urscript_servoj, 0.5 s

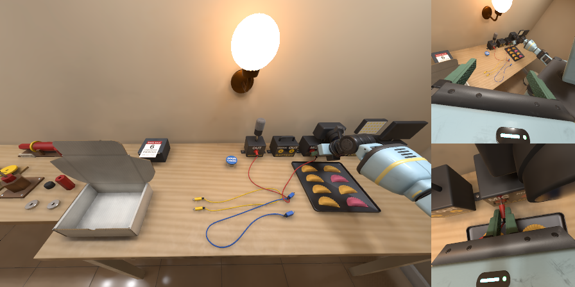R joints 76 52 -57 62 66 -50 6, 665 -498 874, 57 1 -82, 1 -100 0, 11. L joints 64 76 36 133 -49 86 31, 240 282 1351, 57 -72 -41, -72 -67 18, 110. Torso joints 458. Base. Head 0 41. Camera 166 0 1382, 75 0 -66, 0 -100 0
servoj([1.3244, 0.9080, -0.9892, 1.0883, 1.1583, -0.8811, 0.1044]) # right
rq_move(230) # right
servoj([1.1195, 1.3191, 0.6256, 2.3288, -0.8619, 1.4972, 0.5377]) # left
rq_move(0) # left
set_torso([0.458])
set_base([0.000, 0.000, 0.0000])
set_head([-0.0017, 0.7205])

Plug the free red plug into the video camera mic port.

servoj([1.3560, 0.8476, -0.9854, 0.9825, 1.1680, -0.8748, 0.0446]) # right
rq_move(255) # right
servoj([1.1173, 1.3225, 0.6169, 2.3278, -0.8658, 1.4905, 0.5325]) # left
